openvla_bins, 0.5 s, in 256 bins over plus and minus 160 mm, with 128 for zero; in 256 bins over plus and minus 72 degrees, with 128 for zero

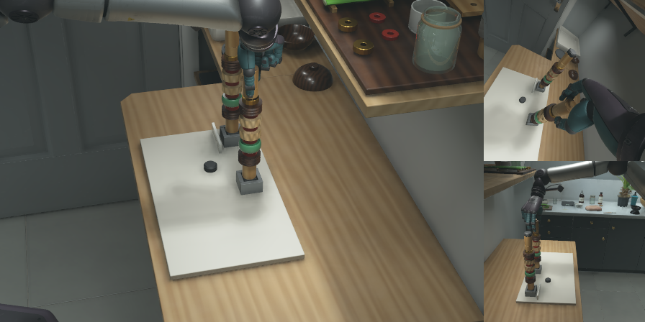R 17 -144 1476, -1 79 62, 9 -62 78, 36, tips 15 21 124, 24 72 126, 7 72 125, -10 40 66, -21 39 59. Base. Camera 1061, 1 -79 -62

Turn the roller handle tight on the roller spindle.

128 128 128 128 128 128 17 129 143 126 127 115 126 127 117 126 128 129 126 127 128 126 128 128 128
